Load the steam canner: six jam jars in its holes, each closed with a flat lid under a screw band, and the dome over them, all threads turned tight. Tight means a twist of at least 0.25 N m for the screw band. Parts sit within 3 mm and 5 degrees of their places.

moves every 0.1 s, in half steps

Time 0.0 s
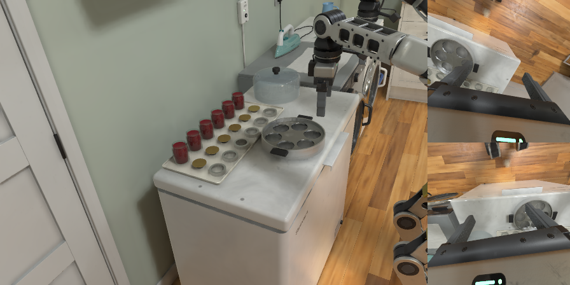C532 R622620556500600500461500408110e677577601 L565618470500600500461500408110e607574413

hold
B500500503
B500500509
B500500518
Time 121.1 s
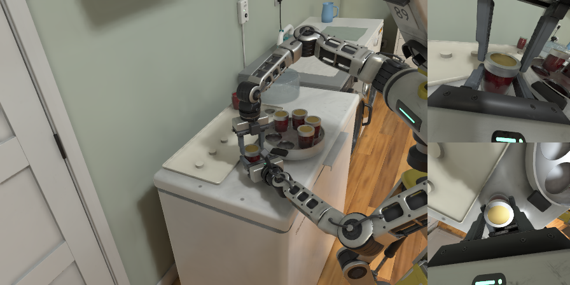C532 R516673505500600500598500520059e569597548 L514680509461509592592500539059e570664396

R500502500500614500500
R500500500500596500500
R500500500500562500511
R500500500500488500500
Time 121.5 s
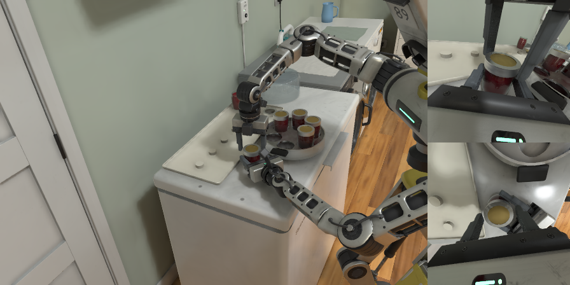C532 R516674505500600500593500464070e569597548 L514680509461509592592500539059e569664396

R500500500500418500500
R500500500500388500500
R500500500500382500500e500506502
R500500500500382500500
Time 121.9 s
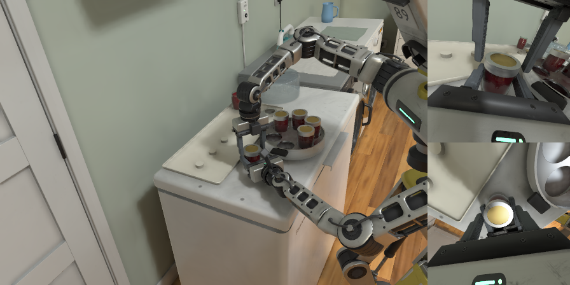C532 R516674505500600500589500545070e569598549 L514680509461509592592500539059e569664396

R500498500500382500500
R498500500500382500500
R500500500500382500500e500506502
R500500500500382500500
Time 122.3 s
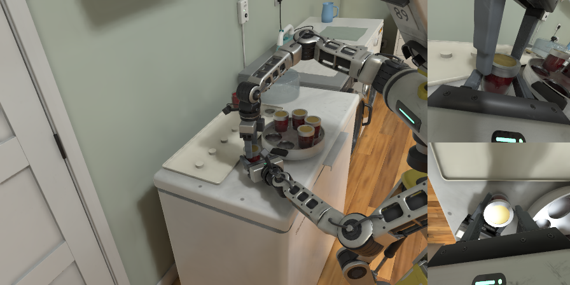C532 R516673505500600500521500598070e569600550 L514680509461509592592500539059e569664396

R500500500500382500500
R500500500500382500500
R500500500500382500500e500502502
R500500500500382500500
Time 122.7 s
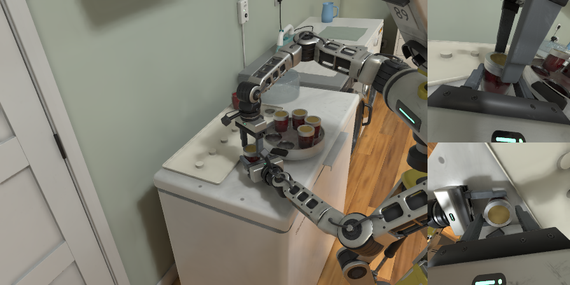C532 R516673505500600500436500577070e569602550 L514680509461509592592500539059e569664396

R500500500500386500500
R500500500500406500500
R500500500500440500484
R500500500500512500500e500494498
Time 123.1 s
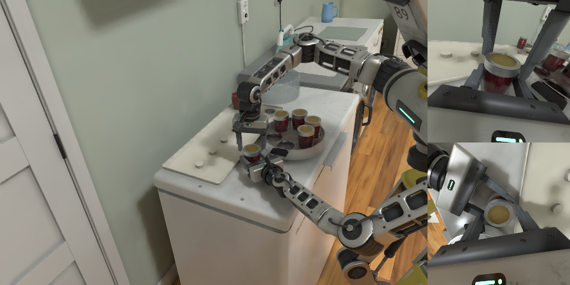C532 R516673505500600500405500532059e569603551 L514680509461509592592500539059e570664396

R500500500500582500500
R500500500500614500500
R500500500498618500500
R500500500498618500500e499490496
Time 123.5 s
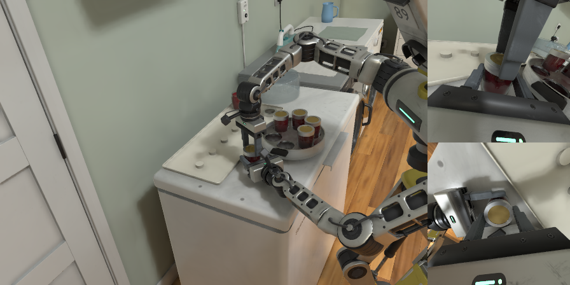C532 R516674505500600500460500592059e569602550 L514680509461509592592500539059e569664396

R500500500500620500490
R500500500500620500500
R500500500500618500500
R500500500500618500500e499490496
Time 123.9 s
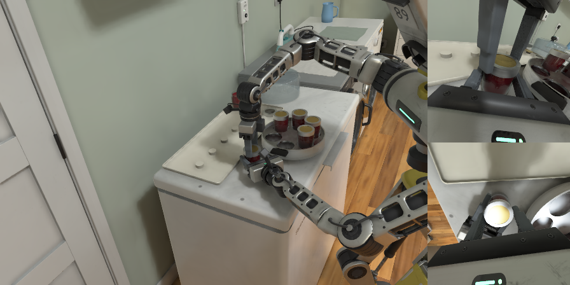C532 R516674505500600500547500588059e569601550 L514680509461509592592500539059e569664396

R500500500500618500500
R500500500500618500500
R500500500500618500500e501490498
R500500500500618500500
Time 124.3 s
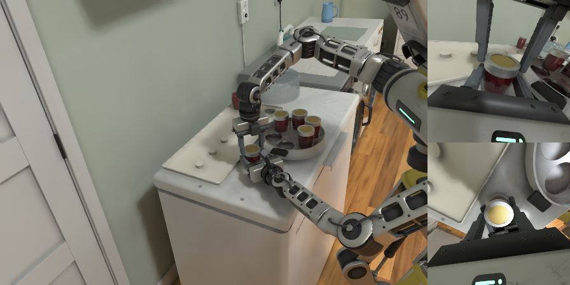C532 R516674505500600500598500520059e569598549 L514680509462509592592500538059e569664396

R500500500500616500500
R500500500500600500500
R500500502500574500500e499490496
R500500502500542500500
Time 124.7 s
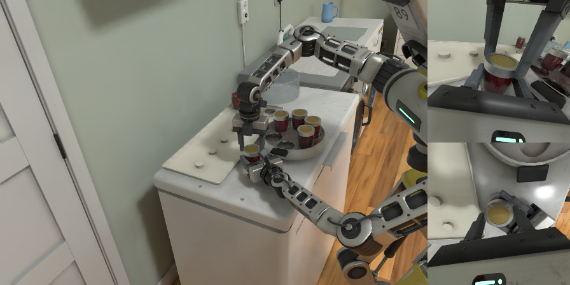C532 R516674505500600500592500460060e569597548 L514680509463509592593500537059e569663395

R500500500500518500500
hold
hold
L498500500500496500531
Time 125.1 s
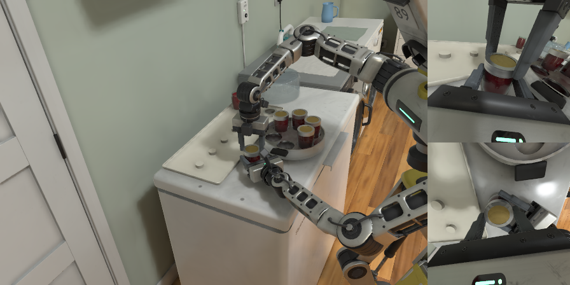C532 R516674505500600500590500457059e569596548 L514680509462509592592500538062e569664396

hold
hold
hold
R500496500
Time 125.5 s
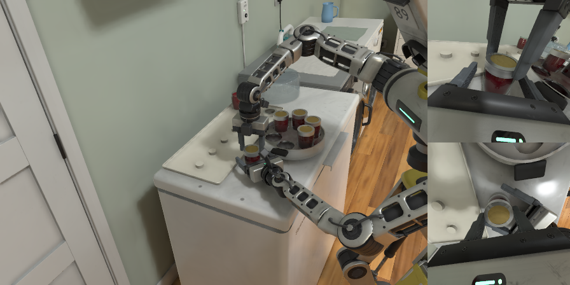C532 R516674505500600500589500455059e569596548 L514680509461509592592500539090e569664396

R500474500500496500500
R500444500500488500500
R503406505500474500500 L502498500
R510382516500462500500
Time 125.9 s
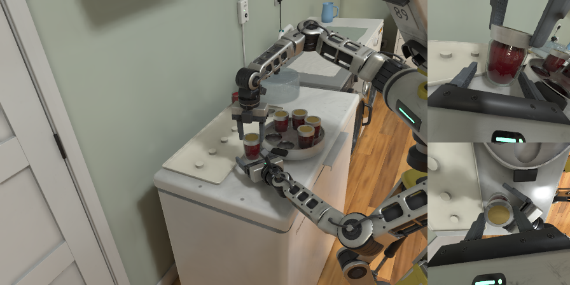C532 R516659506500600500595500468059e571593549 L514680509461509592592500540090e570664396

R520394530500462500500
R532426546500464500500
R546468569500464500500
R559504588500460500500
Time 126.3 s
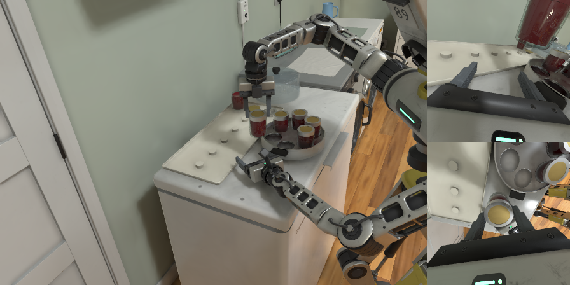C532 R525646518500600500600500497059e582591557 L514680509461509592592500539090e570664396

R568536596500456500500e587550565
R567554594500456500500e588558556
R555558577500460498500
R539552556500470498500
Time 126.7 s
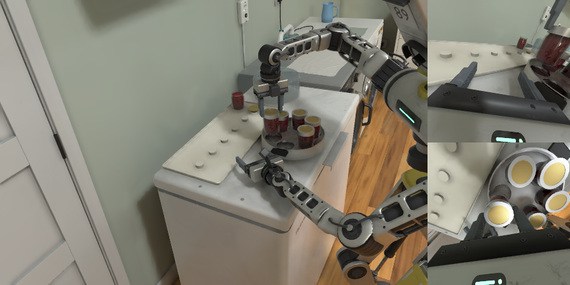C532 R538658537500600499596500528059e600603570 L514680509461509592592500539090e569664396

R519540528502484500500
R506528509
hold
R500502500500500500500
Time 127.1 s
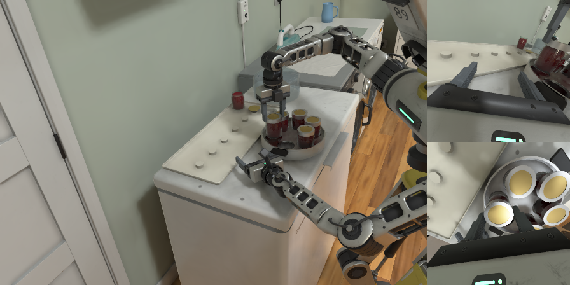C532 R539663539500600500595500532059e604607571 L514680509461509592592500540090e569664396

hold
hold
R500506498
R500516498
R500526500
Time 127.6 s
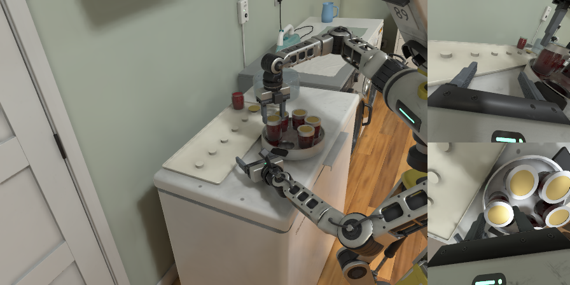C532 R539666539500600500595500532059e604607571 L514680509461509592592500540090e569664396

R500528500
R500520500
R500508500500500500511
hold
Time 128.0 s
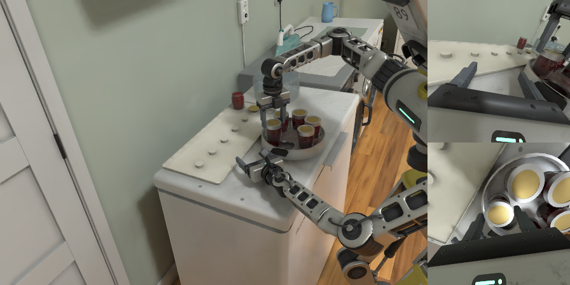C532 R539670539500600500595500532070e603608571 L514680509461509592592500539090e569664396

hold
hold
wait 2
R500482500
R498462507502498501500
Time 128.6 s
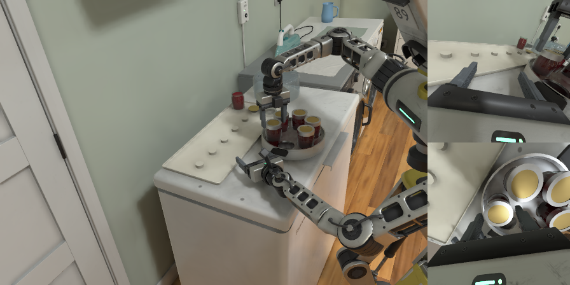C532 R539668539500600500595500532070e604608571 L514680509461509592592500540090e569664396

R494460533507492502500
R489470565511488503500
R484486599516484506500
R479500623519482510500
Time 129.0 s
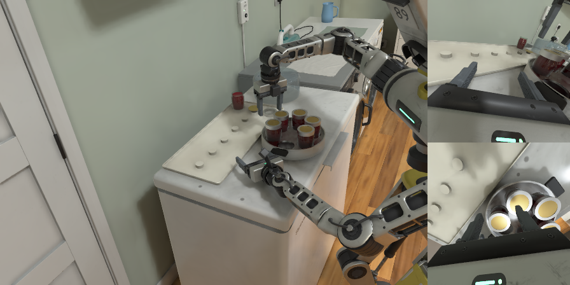C532 R537661552496600508592500540070e607609572 L514680509461509592592500539090e569664396

R478512632521480511500
R476520634521478511500
R476528634522478513500
R478534632522480515500
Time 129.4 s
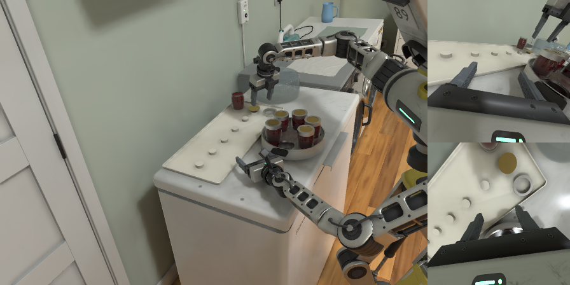C532 R532665581486597521584501554070e612613573 L514680509461509592592500539090e569664396

R476542626522480515500
R478550617520480514500
R482554591516482513500
R488552559513486511500
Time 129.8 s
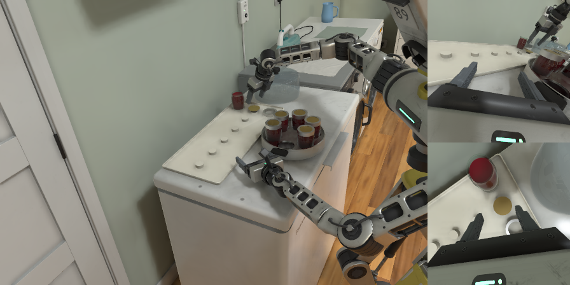C532 R527676606473591531576500565070e612615573 L514680509461509591592500540090e569664396

R492542527508492506500
R498530507
R498516500500500502500
R500506500
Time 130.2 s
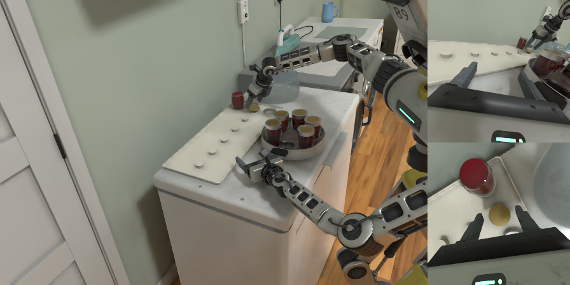C532 R527683609469589533573500568070e611615573 L514680509461509591592500540090e569664396

hold
hold
R500514498
R500528498
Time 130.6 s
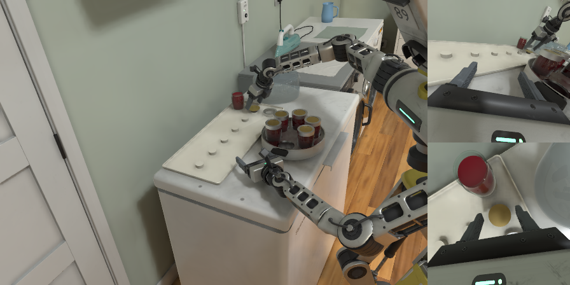C532 R527685609469589533573500568070e611615573 L514680509461509592592500540090e569664396

R500522500
R500508500
R500502500
hold
hold
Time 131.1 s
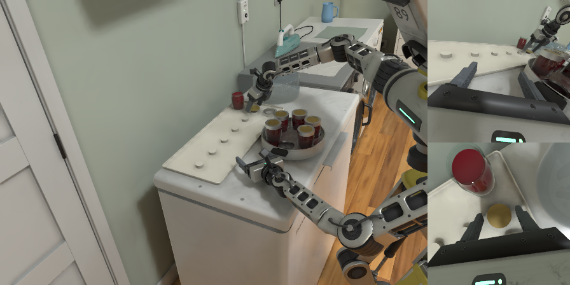C532 R527687609469589533573500568070e610615573 L514680509461509592592500539090e569664396

R500500500500500500471
hold
hold
hold
R500498500
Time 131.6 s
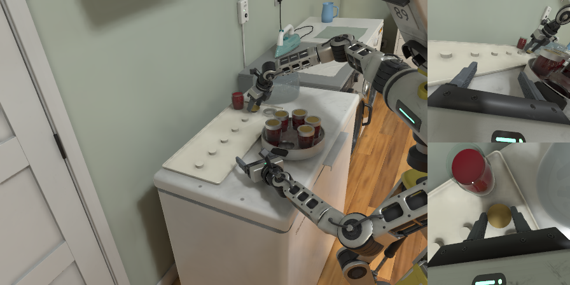C532 R527687609469589533573500568051e610615573 L514680509461509592592500539090e569664396

R500484500
R498468500
R493448506
R486432510
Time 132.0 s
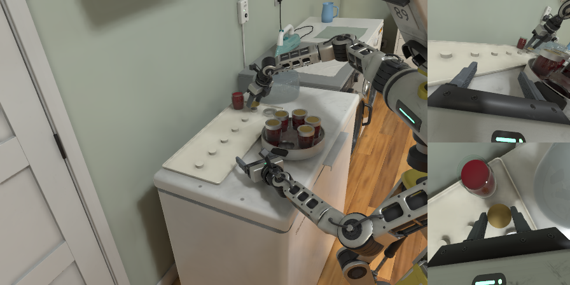C532 R526680610469589533573500568051e611615573 L514680509461509592592500539090e569664396

R487436507
R489450505
R495464503
R499474502
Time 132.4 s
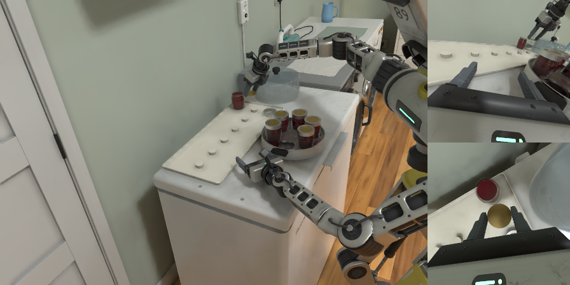C532 R524668611469589533573500568051e610614573 L514680509461509592592500539090e569664396

hold
R500496500
R500500500
hold
R497502503
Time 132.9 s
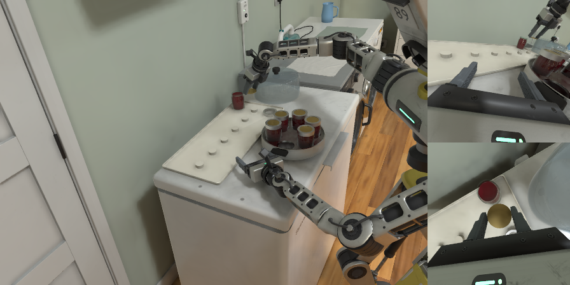C532 R524667611469589533573500568051e610613573 L514680509461509592592500539090e569664396

R473504515
R446504530
R436506539
R439506538
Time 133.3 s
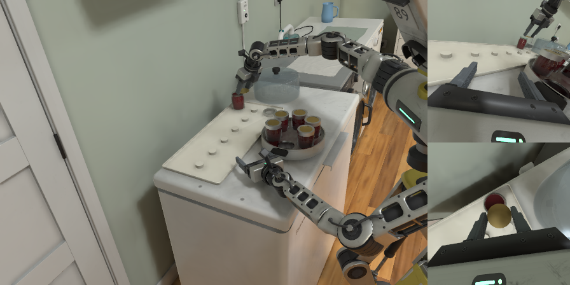C532 R514668617470589533573500568051e596611569 L514680509461509591592500540090e569664396

R462508522
R487510505
R499508502
R500506502500500500519
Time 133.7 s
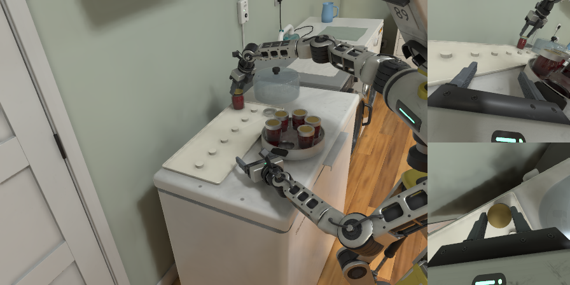C532 R510670620469589533573500568051e589612566 L514680509461509592592500540090e569664396

hold
hold
hold
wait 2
R505526495
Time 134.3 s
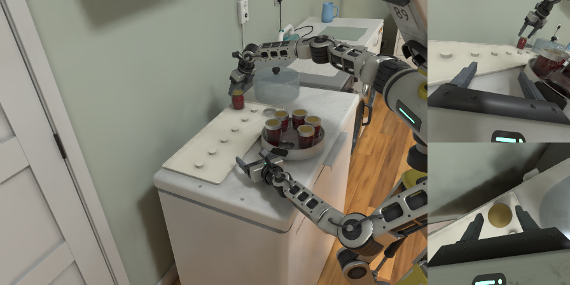C532 R509670620469589533573500568070e588612566 L514680509461509592592500539090e569664396

R508550492
R507540496
R501516498500500500478
R500504498
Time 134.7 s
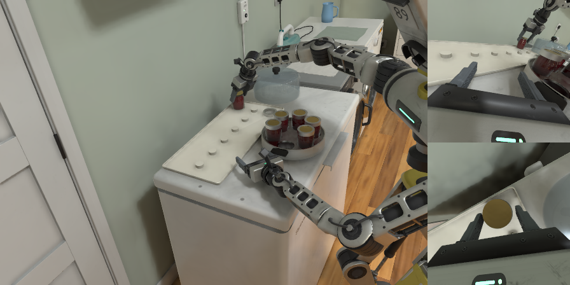C532 R511677618469589533573500568059e590614566 L514680509461509592592500539090e569664396

hold
hold
R500498500
R500474498500496500500
R500444494500492500500
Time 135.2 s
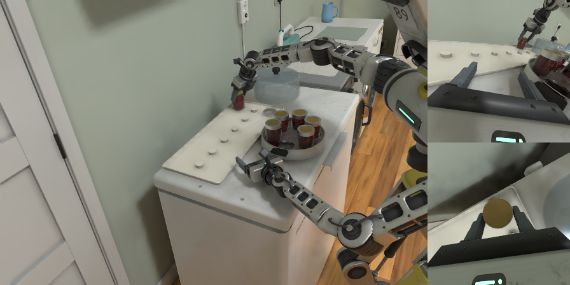C532 R510676618469589533573500569059e590613566 L514680509461509592592500540090e569664396

R501414473500486502500
R501402446500478502500
R503412413500472500500
R504430384498470500500
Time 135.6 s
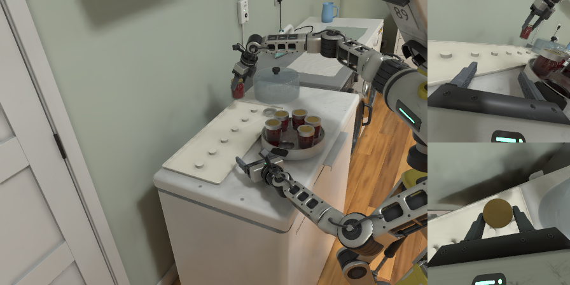C532 R511657607464589528561500579059e600609570 L514680509461509592592500539090e569664396

R505452365500470500500
R505468358500470500500
R504480354498468500500
R506488352498468500500
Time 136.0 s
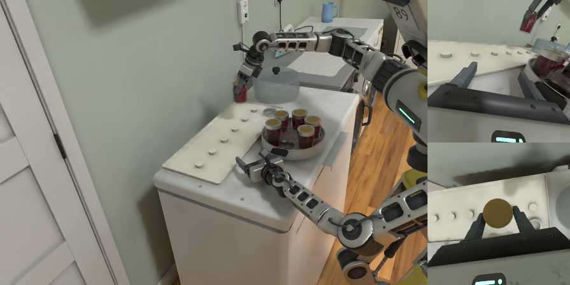C532 R512649577458589519541500591059e606610572 L514680509461509592592500539090e569664396

R508496352500470500500e493488496
R508502352500468500500
R506508352500468500500
R508518352498468499500
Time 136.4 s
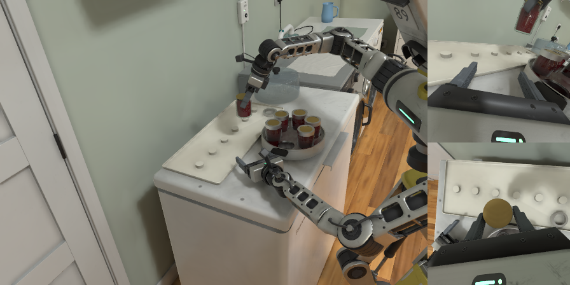C532 R514650545455589509519499598059e603608571 L514680509461509592592500540090e569664396

R508528353498468499500
R507540358500468500500e445482479
R507560372500470500500e442486475
R507578395498472500500e446496474
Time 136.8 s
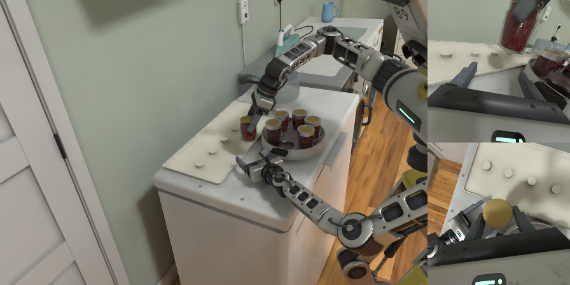C532 R515659515455589499496499600059e591604566 L514680509461509592592500540090e569664396

R505590431498474499500e461514483
R504588460498478499500e472524488
R504564483498488500500e483520492
R503536495
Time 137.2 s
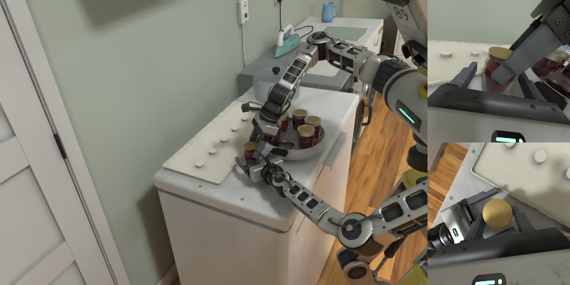C532 R516676505456589491481500598059e585608563 L514680509461509591592500540090e569664396

R502516500500498500500
R500508500500500500510 L500500500500500500460
L500500500500500500460
L500500500500500500466
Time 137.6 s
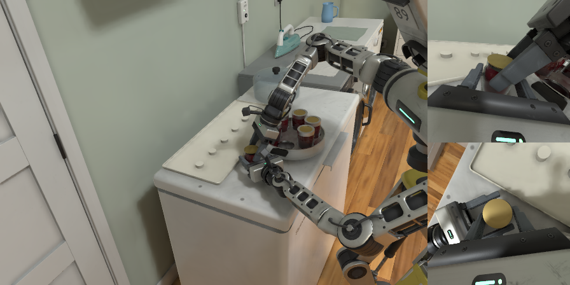C532 R516679505455589491481500598059e584609563 L514680509461509592592500539059e569664396

hold
hold
hold
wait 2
R500476500
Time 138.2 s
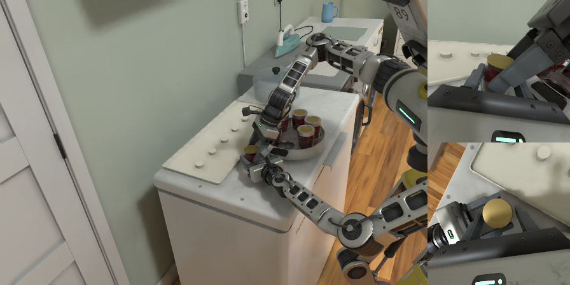C532 R516678505456589491481500598069e584609563 L514680509461509592592500539059e569664396

R501448504502496500500
R506434517503482495500
R513436536502466491500
R523446568503454489500
